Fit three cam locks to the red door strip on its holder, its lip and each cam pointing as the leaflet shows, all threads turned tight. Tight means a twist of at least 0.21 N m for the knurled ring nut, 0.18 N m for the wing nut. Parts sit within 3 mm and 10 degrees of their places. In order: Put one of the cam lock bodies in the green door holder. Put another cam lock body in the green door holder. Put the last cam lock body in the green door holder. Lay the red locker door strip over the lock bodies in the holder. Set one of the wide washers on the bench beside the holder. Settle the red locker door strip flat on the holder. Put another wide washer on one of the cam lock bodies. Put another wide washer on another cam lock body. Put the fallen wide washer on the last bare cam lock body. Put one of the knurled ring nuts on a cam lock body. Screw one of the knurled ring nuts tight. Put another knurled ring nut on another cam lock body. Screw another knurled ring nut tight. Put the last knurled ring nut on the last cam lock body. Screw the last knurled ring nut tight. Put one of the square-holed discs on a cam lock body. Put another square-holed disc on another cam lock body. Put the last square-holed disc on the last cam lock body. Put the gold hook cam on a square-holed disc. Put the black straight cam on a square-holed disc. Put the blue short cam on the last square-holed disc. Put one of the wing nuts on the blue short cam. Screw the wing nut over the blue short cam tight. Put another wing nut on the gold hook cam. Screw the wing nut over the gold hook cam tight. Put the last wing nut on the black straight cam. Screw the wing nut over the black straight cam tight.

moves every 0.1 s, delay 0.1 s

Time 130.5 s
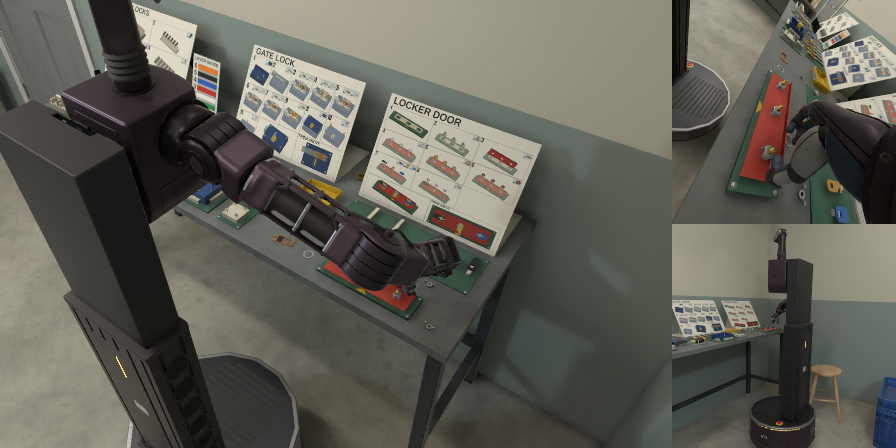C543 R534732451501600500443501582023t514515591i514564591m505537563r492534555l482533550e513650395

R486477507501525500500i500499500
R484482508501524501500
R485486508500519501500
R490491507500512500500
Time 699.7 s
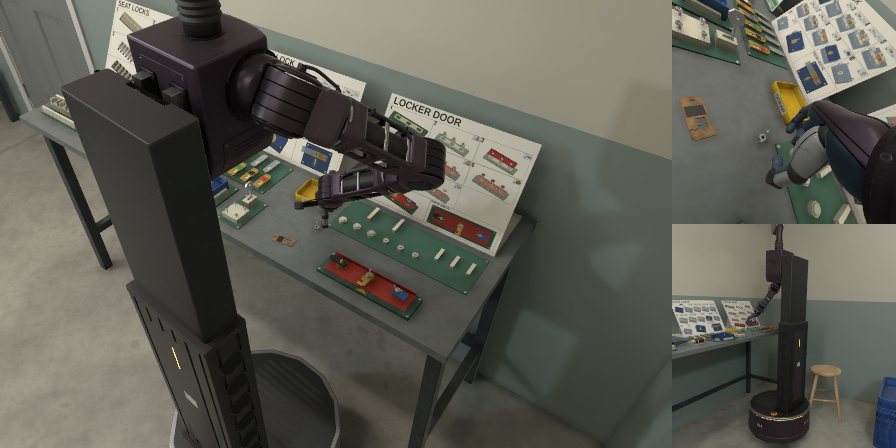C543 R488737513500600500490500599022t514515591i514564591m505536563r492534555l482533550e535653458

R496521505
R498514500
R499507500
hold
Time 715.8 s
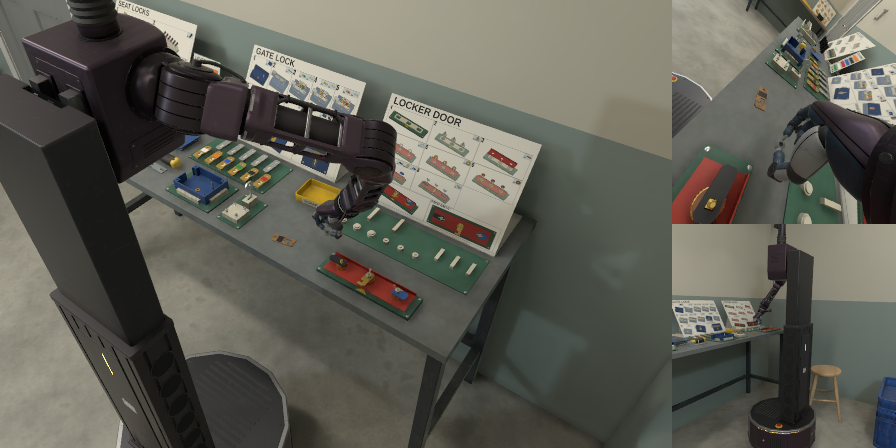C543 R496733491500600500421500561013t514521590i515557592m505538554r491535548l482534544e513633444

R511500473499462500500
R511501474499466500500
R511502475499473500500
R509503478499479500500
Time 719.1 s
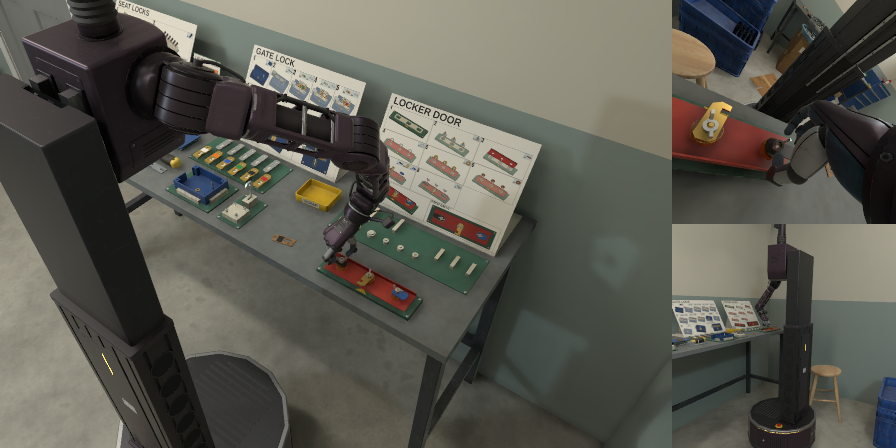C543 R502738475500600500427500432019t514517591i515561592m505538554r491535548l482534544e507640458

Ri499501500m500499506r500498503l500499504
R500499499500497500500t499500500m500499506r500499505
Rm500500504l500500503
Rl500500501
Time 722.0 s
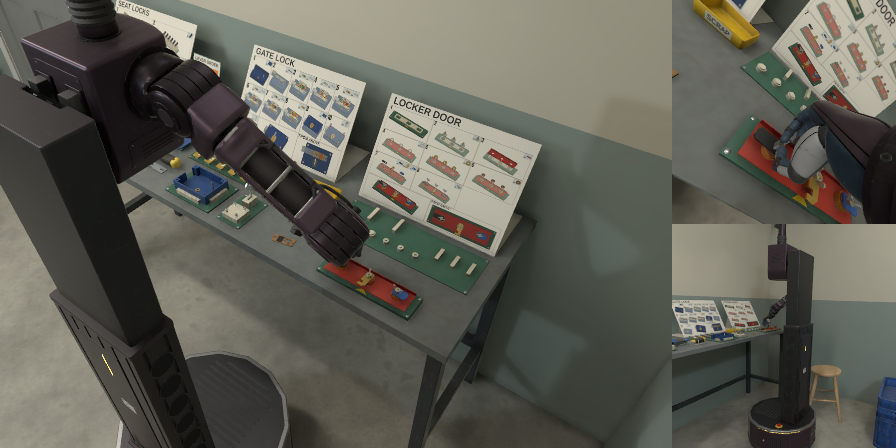C543 R503738474499600500575501566001t513528590i516545590m506537559r492534552l482534547e495653407

R499500501i499502501
R499500501500501500500i500501501
hold
Rm500500501
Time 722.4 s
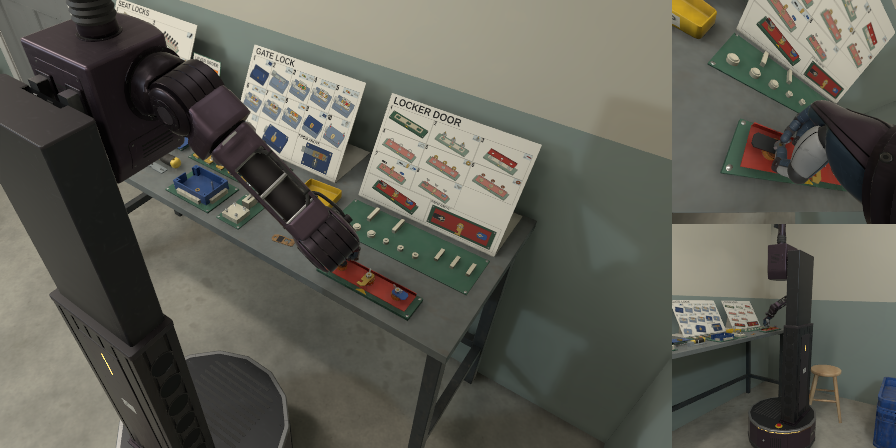C543 R503738474499600500584500555001t513527590i516546591m506537560r492534554l482533549e494654407

R500500502500487500500
R500500502500465500500
R500499502500447500500
R499498502500439500500
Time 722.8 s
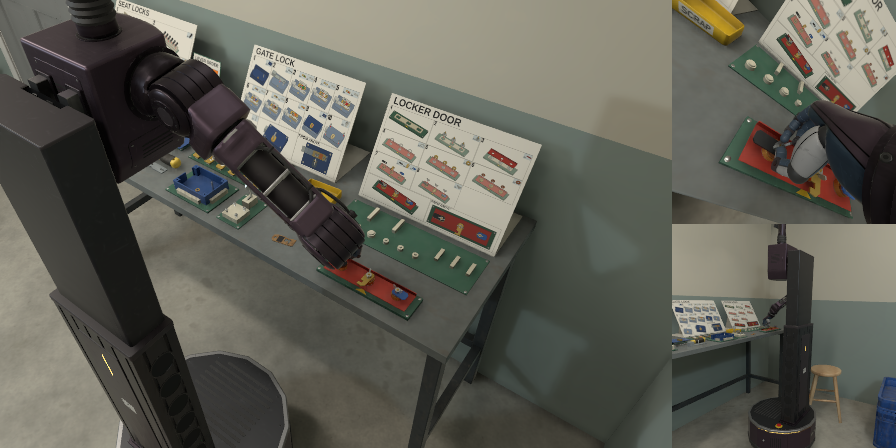C543 R503738475500600500547500588001t514528591i516547591m506537561r492534554l482533549e498648406

R498496502500437500500t501499500i499506500m500500501r500500501l501500501
R498494502501440500500t500499500i499506500
R500494501501452500500t500499500
R501496500500474500500r500499501l500500501
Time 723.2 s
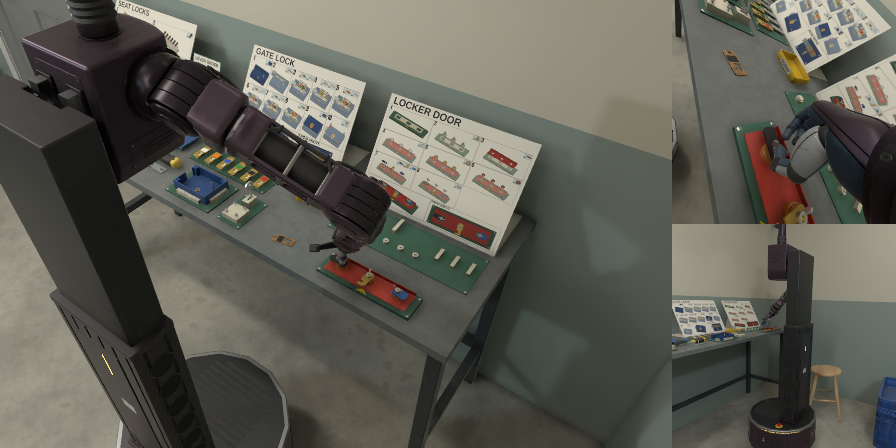C543 R503737475500600501481499598005t515527591i515552591m506537562r492534555l483533550e509638416

R499499500499491501500
hold
hold
hold
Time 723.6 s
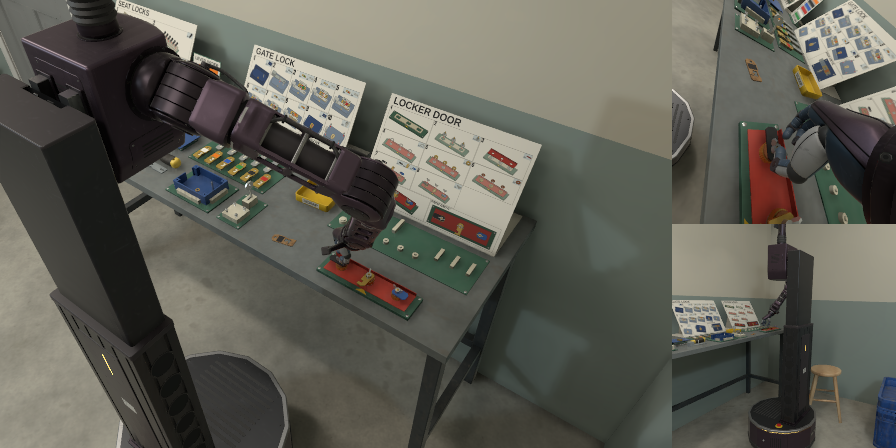C543 R503737475499600500473500596006t514526591i515553591m506537562r492533556l482533550e510637419

R500499500500498500500
R501498500500491500500
R500497501500471500500
R498497502500451500500
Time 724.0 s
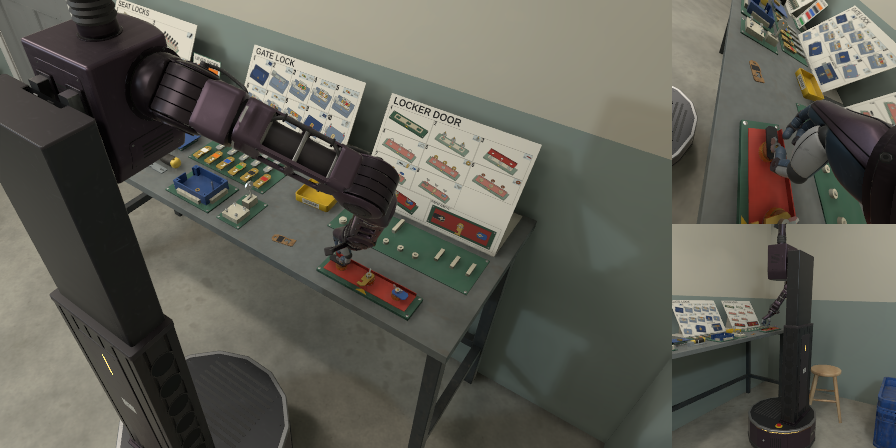C543 R503736475499600500458499591006t514526591i515553591m506537562r492533556l482533550e512635423

R498498502500439499500
R499499500499436499500
R498499500499434500500
R498499499499434500500e491509546
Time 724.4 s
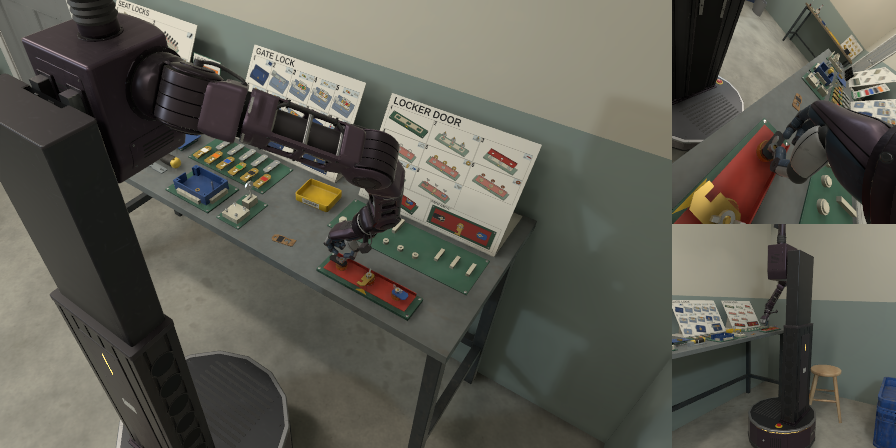C543 R503736475500600501404500527006t514526591i515553591m506537562r492533556l482533550e513635441

R498499499499435500500e489510539
R498500499499435499500
R498502500499436499500
R498503500499440500500e488504529
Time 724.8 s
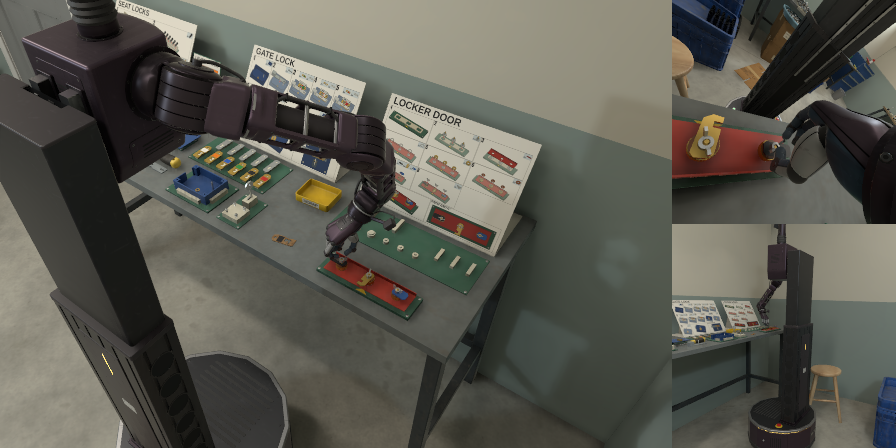C543 R503736475500600501418500443006t514526591i515553591m506537562r492533556l482533550e509637456

R497506500499459500500
R497508499500481500500
R498506499
hold
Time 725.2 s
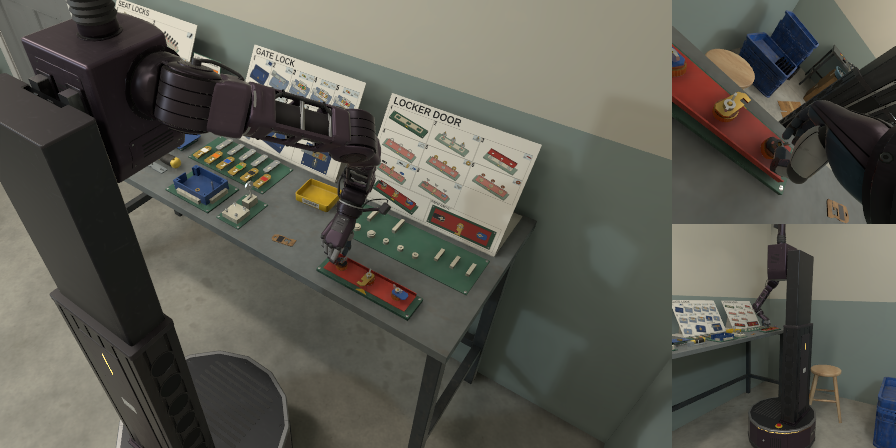C543 R502738475500600500444500417006t514526591i515553591m506537562r492533556l482533550e506640461

hold
hold
R498500501499524499500
R498500501499549499500
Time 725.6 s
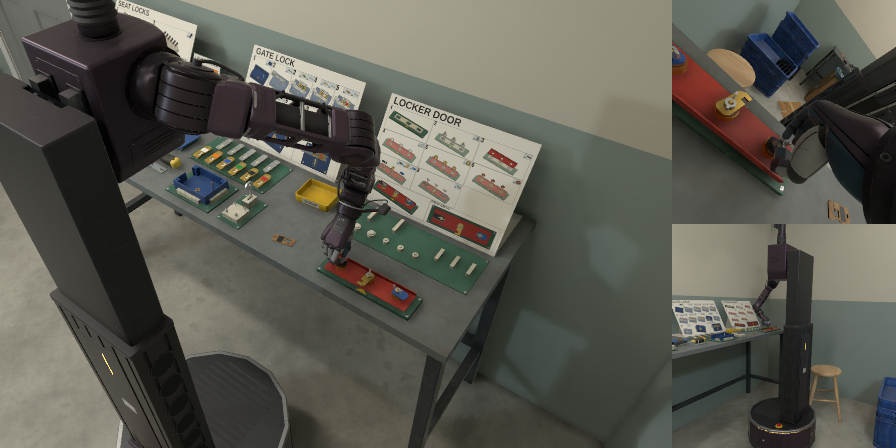C543 R502738475500600500436500423006t514526591i515553591m506537562r492533556l482533550e506640460

R499500500500563500500
R500499500501564500500
R501499501501564500500
R500499501500564500500i500499500
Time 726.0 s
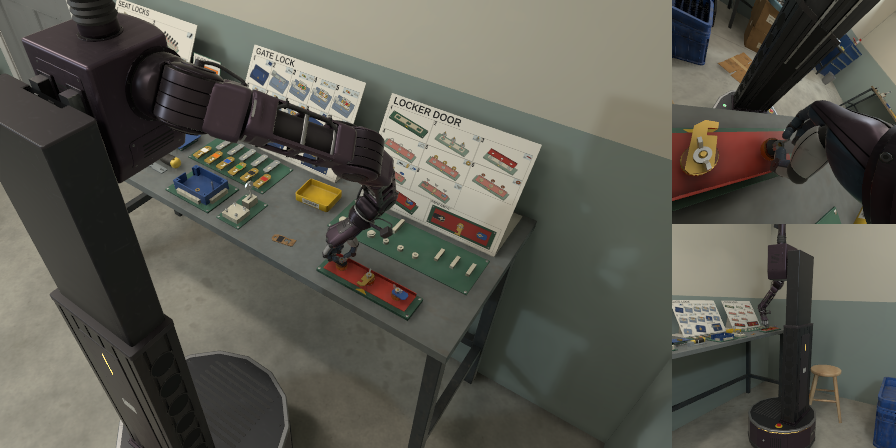C543 R502739475500600499400500499006t514526591i515553592m506537562r492533556l482533550e509641445

R500499500500565500500
R501499500501565500500
R501499499501565500500
R500499499501564500500t502502499
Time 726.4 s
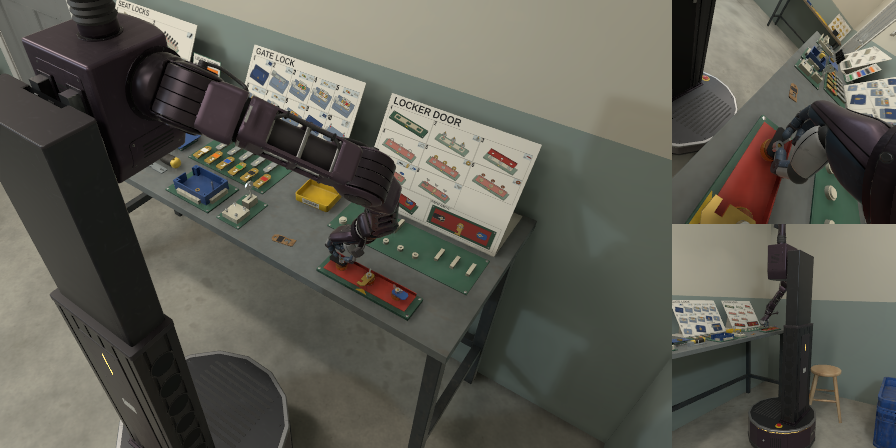C543 R503739475499600499436500577006t513525591i515552592m506537562r492533556l482533550e510639426

R499499499501565500500
R499500499500565500500
R499499498500564500500t503503499
R498499498500564500500
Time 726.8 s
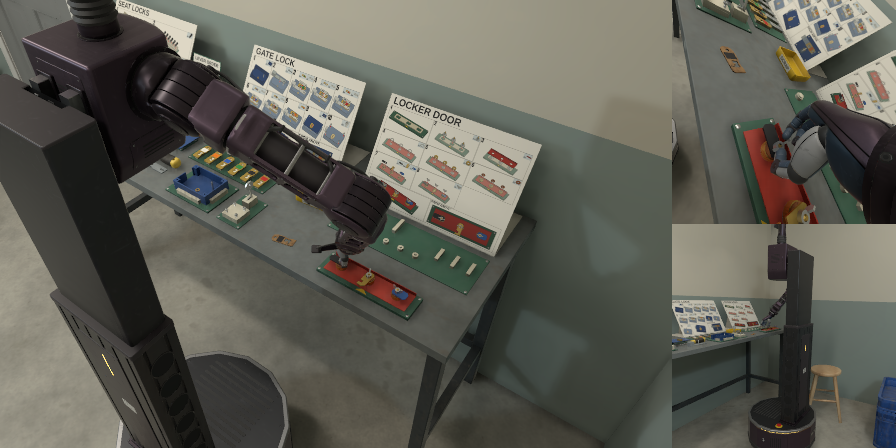C543 R504739475499600500519500598006t513526590i515552592m506537562r492533556l482533550e504643410

R498499499500564499500e473529486
R497499500500561499500
R497499500501541499500
R498500501501514499500
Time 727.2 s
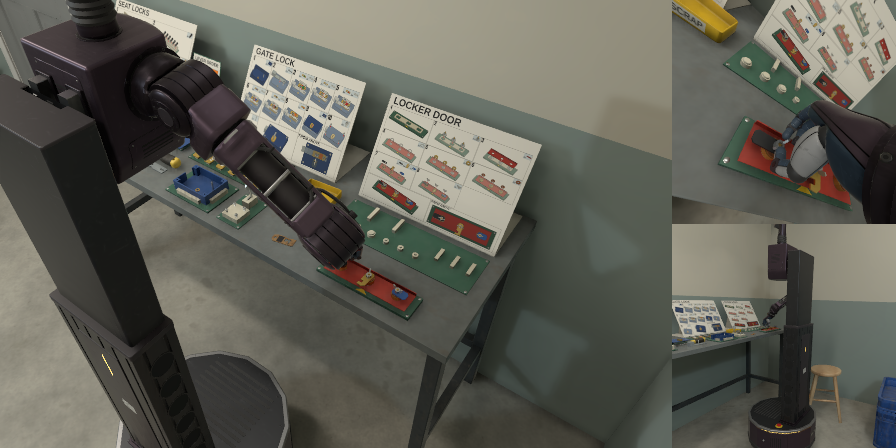C543 R503739474499600501583500556005t515527590i515552592m506537562r492533556l482533550e495653407

R499500503500480499500
R499499503500455499500
R500498503500441500500
R499496502500436500500
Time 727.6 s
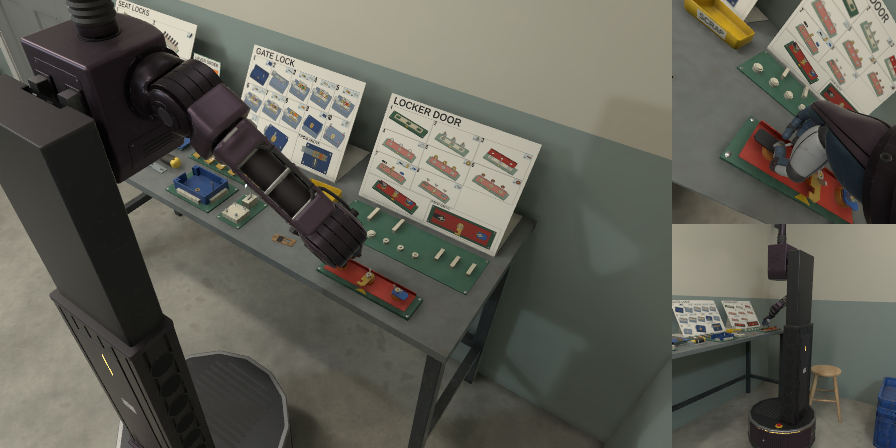C543 R503739475500600500546500589004t516527590i515552592m506537562r492533556l482533550e499647407

R498494503500436500500t499500500
R498493502500438500500t499499501
R500494501500438500500e524477546
R500495500499436501500t499499500e514488546
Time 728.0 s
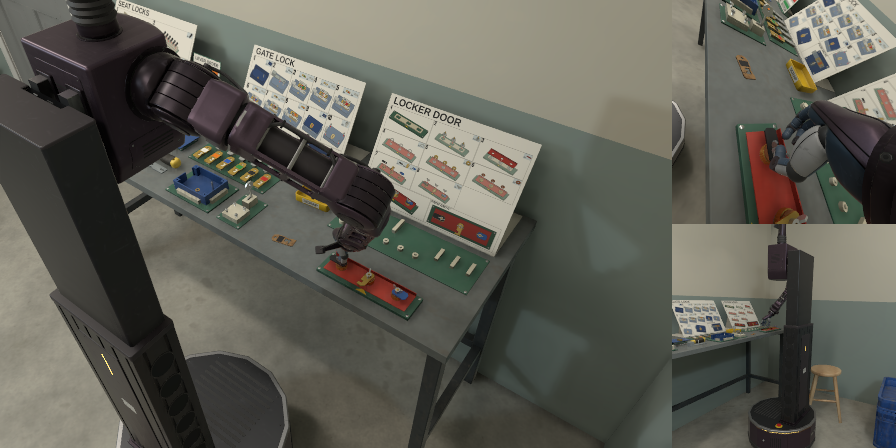C543 R503736476500600502463499593005t515527591i515552592m506537562r492533556l482533550e511636420

R499497498498435500500e507498547
R499498499498435500500
R498499500499435500500
R498500500499435500500
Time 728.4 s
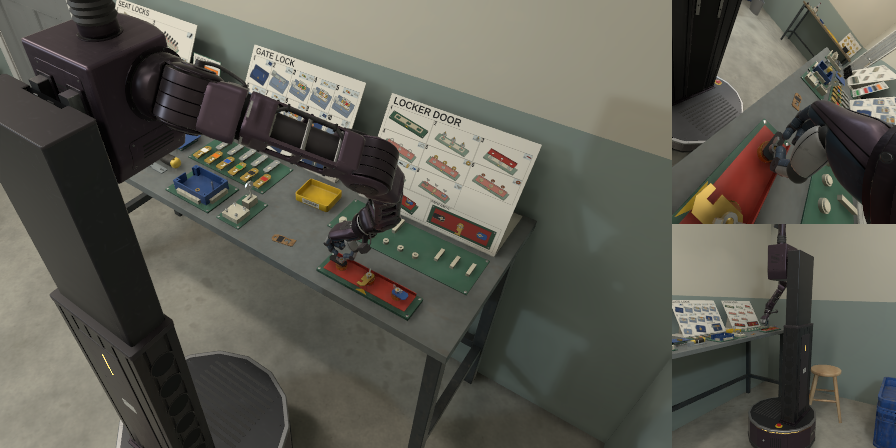C543 R502736475500600500404499530005t515527590i515552592m506537562r492533556l482533550e512636438

R498500500499435499500
R498500500499435499500
R498501499499435499500
R498502499499438500500
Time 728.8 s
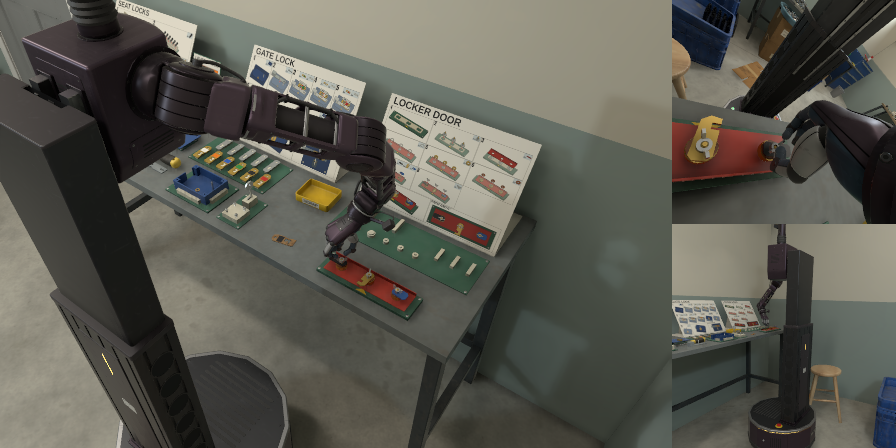C543 R502736475500600500417500445005t515527590i515552592m506537562r492533556l482533550e509638455

R499505500499457500500
R499507501499479500500
R499506500500494499500
hold
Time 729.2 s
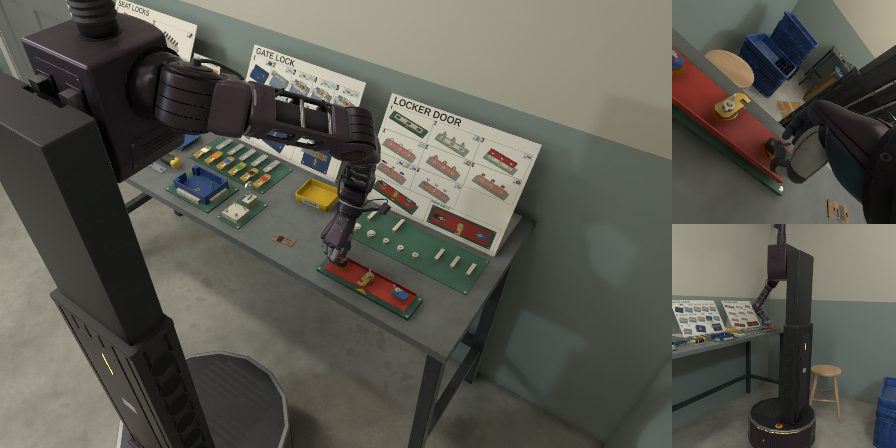C543 R502738475500600499444500417005t515527590i515552592m506537562r492533556l482533550e506639462

hold
hold
R498500501500524500500
R498500501500549500500
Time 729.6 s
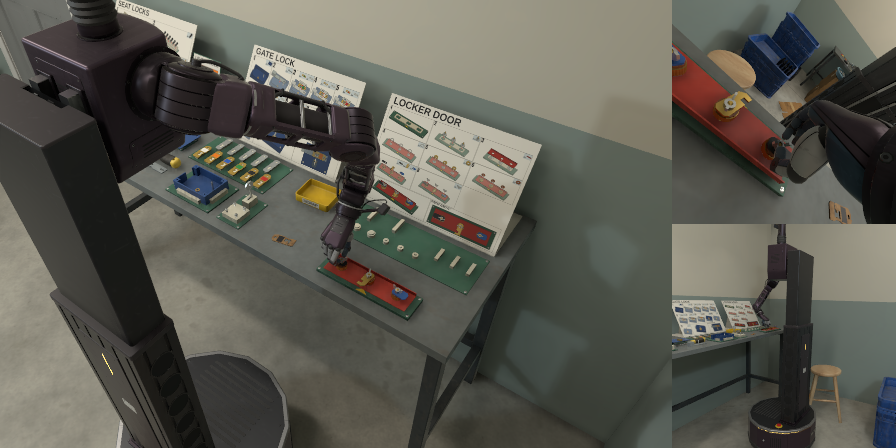C543 R502739475500600499429500430005t515527590i515552592m506537562r492533556l482533550e506640461

R500500500500563500500
R501500500501564500500
R501500501501565500500
R501499501501566500500
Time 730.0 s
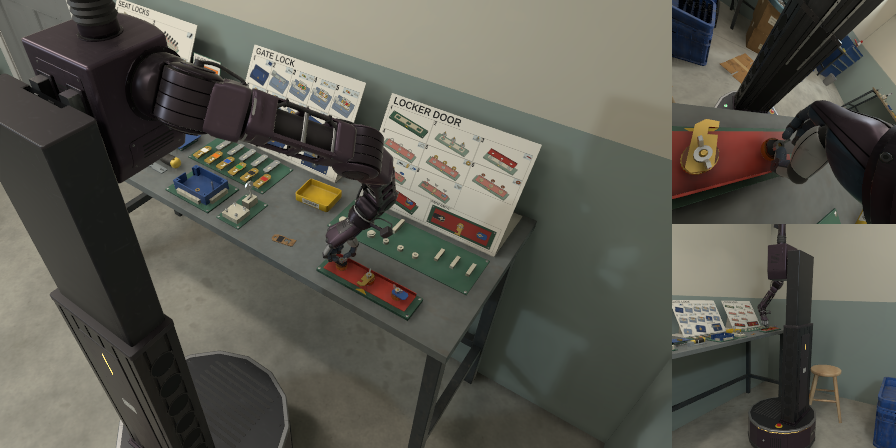C543 R502739475500600499400500498006t514526590i515552592m506537562r492533556l482533550e509641446

R501499501500565500500
R500499500500565500500
R500499500501565500500
R500499499501565500500t502501501
